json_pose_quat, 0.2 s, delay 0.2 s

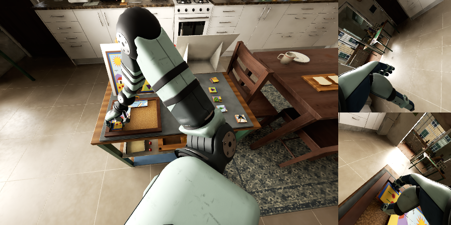R 486 -122 48, -6 8 -99, 75 67 1, 45, tips 13 9 104, 20 67 105, 6 68 105, -9 36 47. L 453 380 261, 0 0 -100, -99 -15 0, 81, tips 13 10 103, 18 -89 104, 3 -89 105, -11 -90 102. Base. Head -53 55. Camera 96 -56 575, 34 -46 -82, -80 -60 0
{"right": {"position": [0.486, -0.122, 0.048], "rotation": [0.046, -0.407, -0.912, -0.025], "gripper": 0.045, "thumb": [0.013, 0.009, 0.104], "index": [0.020, 0.067, 0.105], "middle": [0.006, 0.068, 0.105], "ring": [-0.009, 0.036, 0.047]}, "left": {"position": [0.453, 0.380, 0.261], "rotation": [0.002, -0.759, 0.651, 0.001], "gripper": 0.081, "thumb": [0.013, 0.010, 0.103], "index": [0.018, -0.089, 0.104], "middle": [0.003, -0.089, 0.105], "ring": [-0.011, -0.090, 0.102]}, "base": [0.000, 0.000, 0.000], "head": [-0.930, 0.960]}

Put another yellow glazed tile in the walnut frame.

{"right": {"position": [0.490, -0.125, 0.038], "rotation": [0.004, -0.410, -0.912, -0.009], "gripper": 0.030, "thumb": [0.014, 0.019, 0.103], "index": [0.019, 0.062, 0.104], "middle": [0.006, 0.063, 0.104], "ring": [-0.009, 0.035, 0.048]}, "head": [-0.927, 0.960]}
